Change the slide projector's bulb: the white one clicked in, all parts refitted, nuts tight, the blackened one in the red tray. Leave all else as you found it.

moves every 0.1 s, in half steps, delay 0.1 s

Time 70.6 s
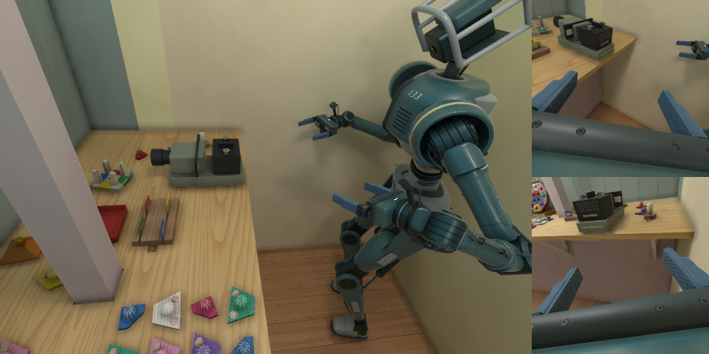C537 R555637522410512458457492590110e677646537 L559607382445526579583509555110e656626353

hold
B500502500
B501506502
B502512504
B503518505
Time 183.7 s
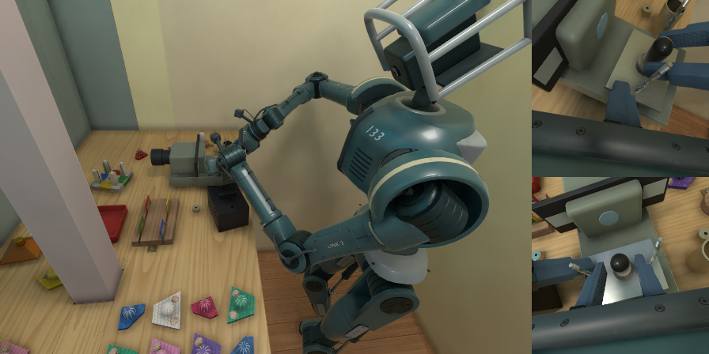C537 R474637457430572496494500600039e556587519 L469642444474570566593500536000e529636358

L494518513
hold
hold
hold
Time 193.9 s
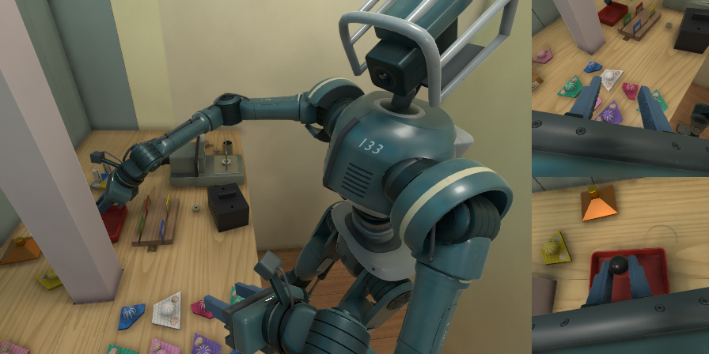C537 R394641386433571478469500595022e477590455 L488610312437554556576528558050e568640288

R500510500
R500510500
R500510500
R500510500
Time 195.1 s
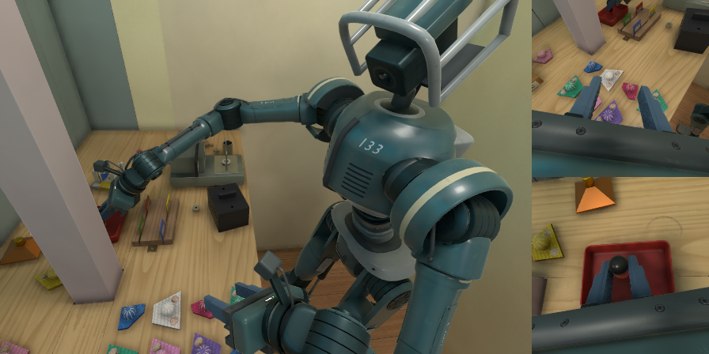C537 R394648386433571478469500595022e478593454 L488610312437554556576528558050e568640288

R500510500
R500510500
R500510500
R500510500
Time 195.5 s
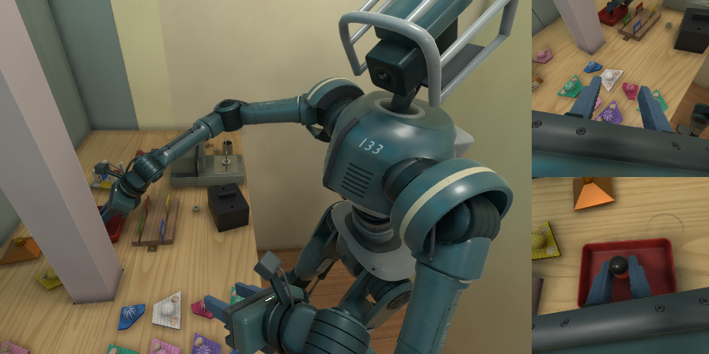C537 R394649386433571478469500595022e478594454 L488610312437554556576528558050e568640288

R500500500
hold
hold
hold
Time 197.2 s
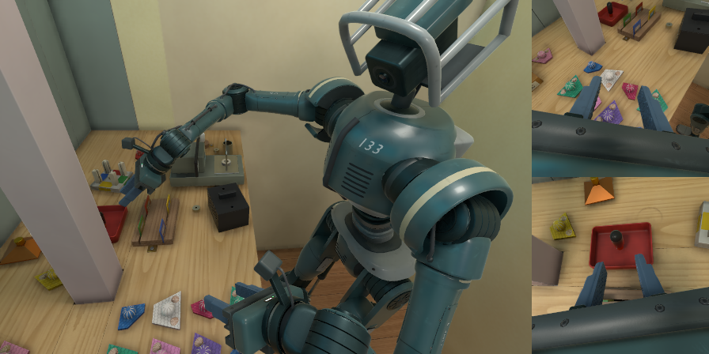C537 R416630395434571476467500594040e483585475 L488610312437554556576528558050e568640289

R578442533500496500500
R578444533500496500500
R576446532501496498500
R567452527501496498500
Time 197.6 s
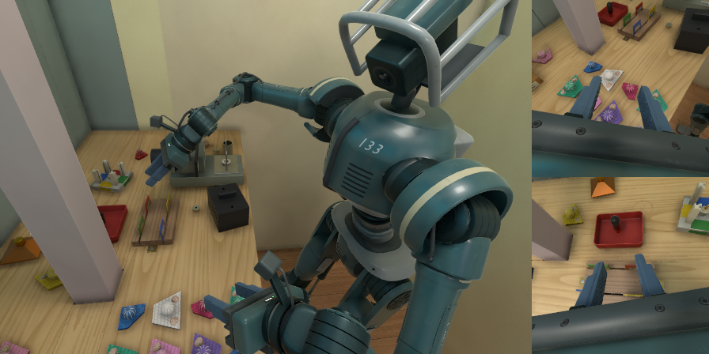C537 R433618402434571474464500593040e490580487 L488610312437554556576528558050e568640289

R554462523
R537474516
R522484509
R510492503
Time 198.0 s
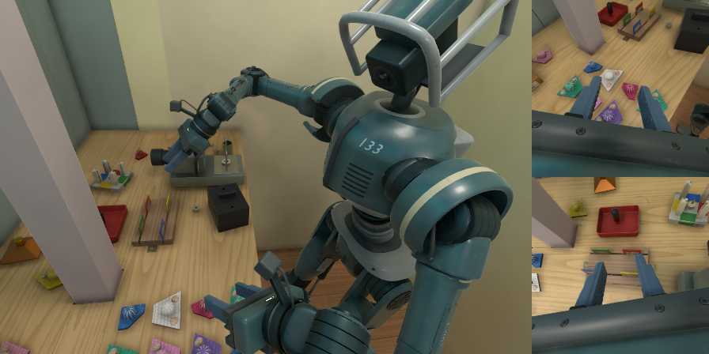C537 R442611405435571474463500593040e494578492 L488610312437554556576528558050e568640289

R502498501
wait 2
B499500496
B496500485
B492500469
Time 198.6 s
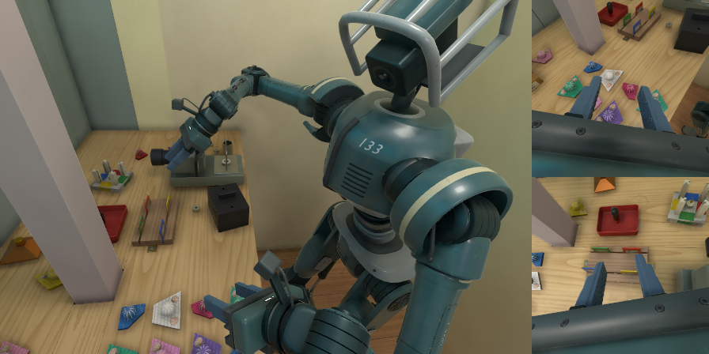C537 R442611406435571474464500593040e497578494 L488610313438554556577528558050e567640289

B488500453
B486500442
B484500435
B483500432
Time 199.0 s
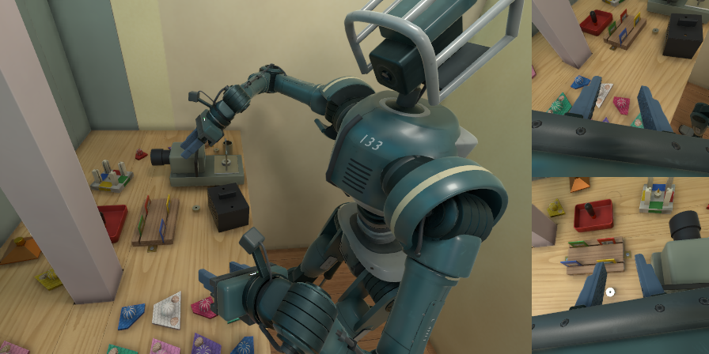C537 R452611428432571484478500598040e521578507 L483610329447554565584528546050e556640294

B483500434
B485500440
B488500451
B492500465
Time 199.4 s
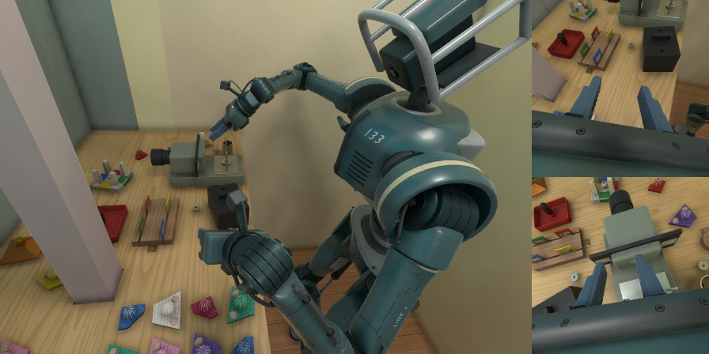C537 R468611454430571498497500600040e550578518 L480610351460554574591528529050e546640301

B496500481
hold
hold
hold
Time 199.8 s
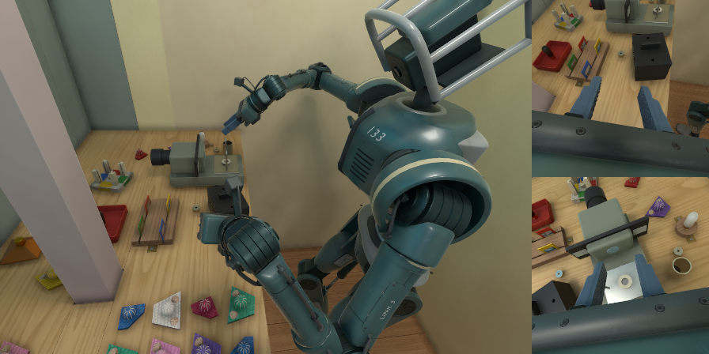C537 R473611460430571501502500600040e555578519 L479610356464554576593528524050e544640303

hold
hold
R495504509
R491510522500502500500
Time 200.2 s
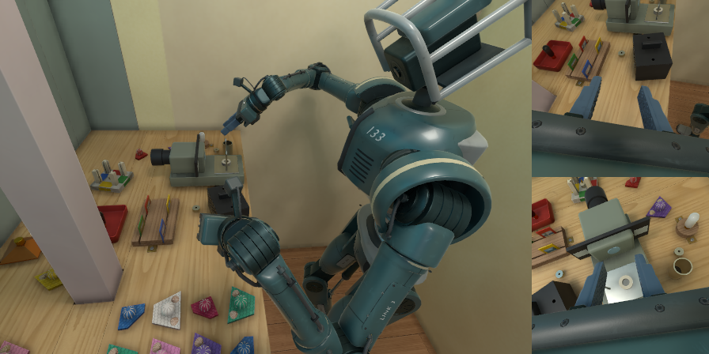C537 R473611460430571501502500600040e555578519 L479610356464554576593528524050e544640303

R482518545499506502500
R472524564501510503500
R464532581501516504500
R459536592500520506500
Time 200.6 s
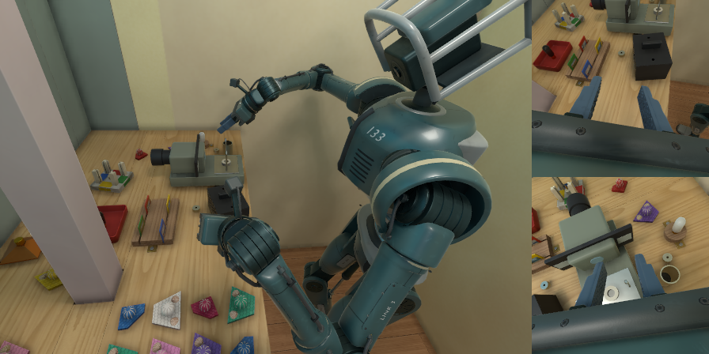C537 R467616473429570507510500600040e560580521 L479610356464554576593528524050e544640303

R457540598500524506500
R458542596502524507500
R458548589502524507500
R456554581502522507500
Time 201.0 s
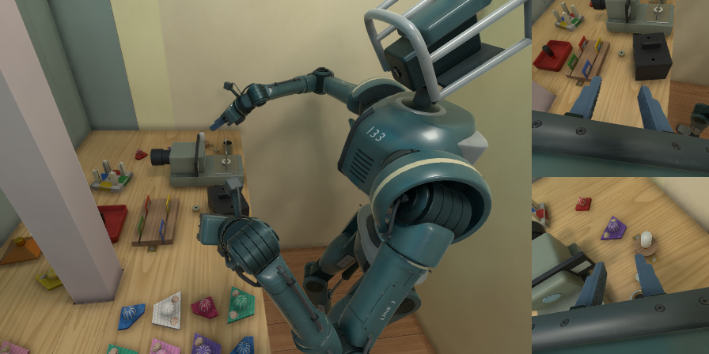C537 R458626494428567520527500596040e561583521 L479610356464554576593528524050e544640303

R462554562503516505500
R469550541501510503500
R479538521499506502500
R488526511499504502500
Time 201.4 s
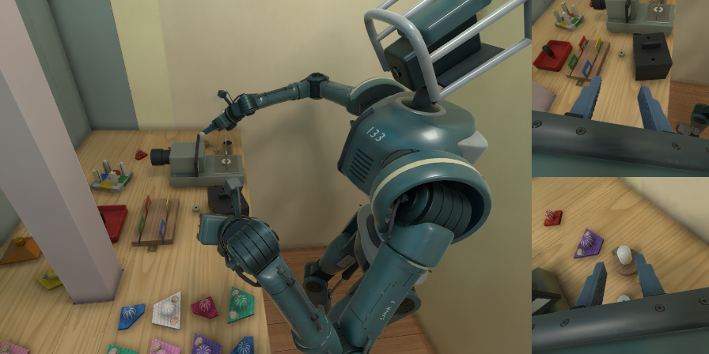C537 R451637504429565527536500593040e557588519 L479610356464554576593528524050e544640303

R495514503
R498504499
hold
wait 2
R495504503
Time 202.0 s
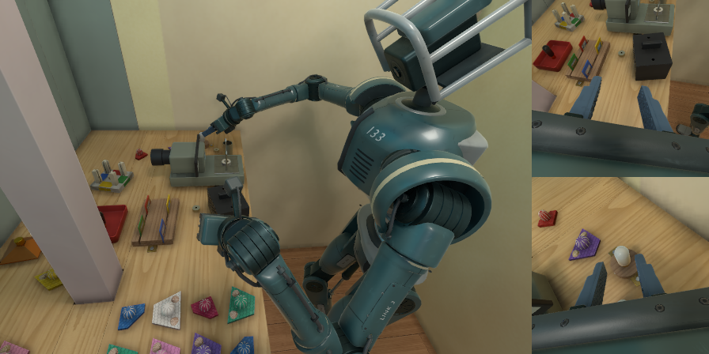C537 R450639504429564528536500593040e556589519 L479610356464554576593528524050e544640303

R489512507502502501500
R482524511
R476532511
R476532511
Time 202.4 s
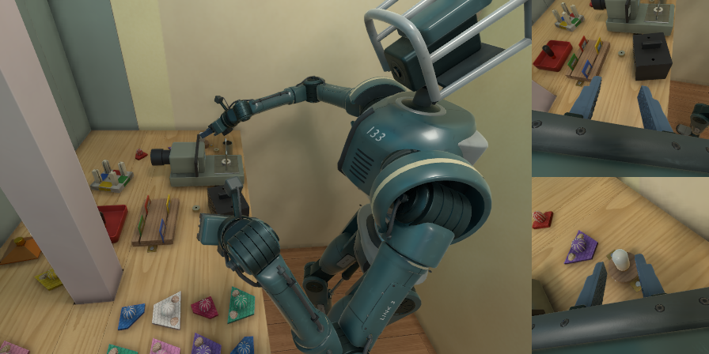C537 R446643507429564529537500593040e553591517 L479610356464554576593528524050e544640303

R479526508e481506488
R486518506e486502491
R491510503
R495504503
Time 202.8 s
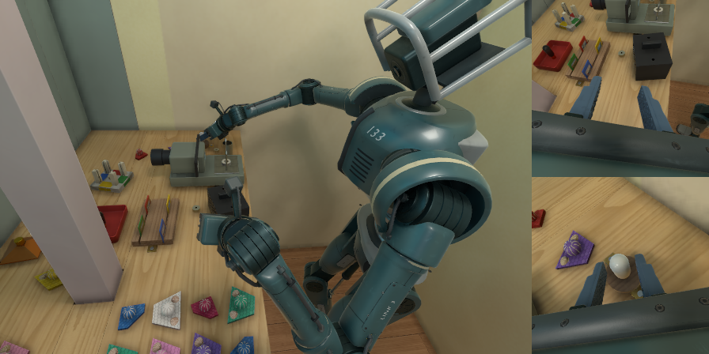C537 R443648508429564529537500593040e550592515 L479610356464554576593528524050e544640303

hold
R500500500
R500500500500500500472
hold
hold
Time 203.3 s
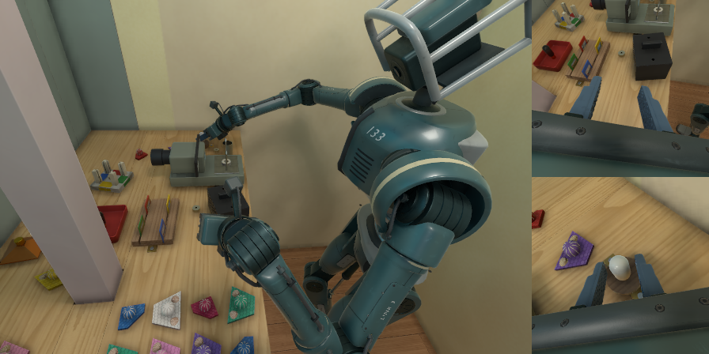C537 R443648508429564529537500593030e550592514 L479610356464554576593528524050e544640303

R500502500
hold
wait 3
R500490500
R501478498
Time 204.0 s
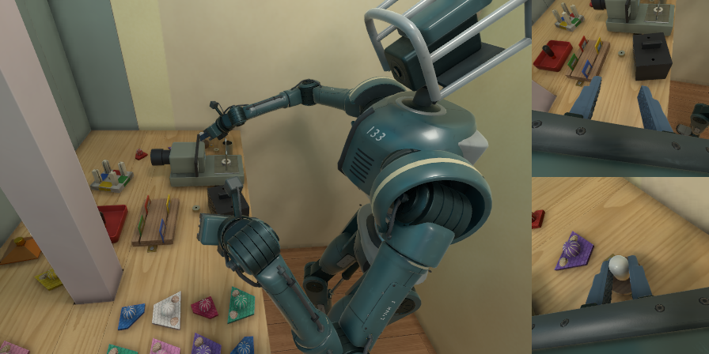C537 R443648508429564529537500593022e550592515 L479610356464554576593528524050e544640303

R504460493500498500500
R512448483500496500500
R521434465500494500500
R531428449500492500500
